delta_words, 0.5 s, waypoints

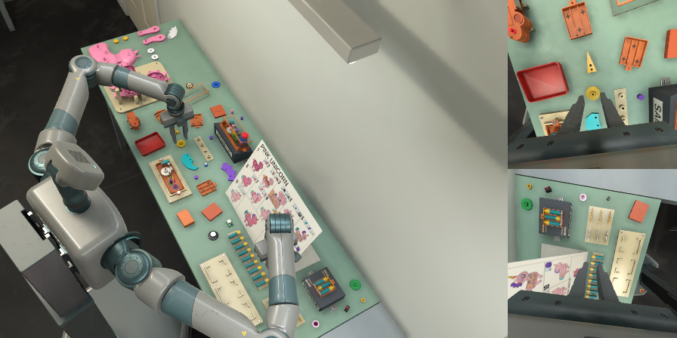R 120 1452 653, 0 100 0, -88 0 -48, 21. L -251 1574 1274, 0 100 0, 88 0 48, 39. Base. Camera 2421, 3 81 58, 100 -4 0

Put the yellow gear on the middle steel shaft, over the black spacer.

R right 0 tipaway 0 L down 21 away 4 tipaway 0 close 12
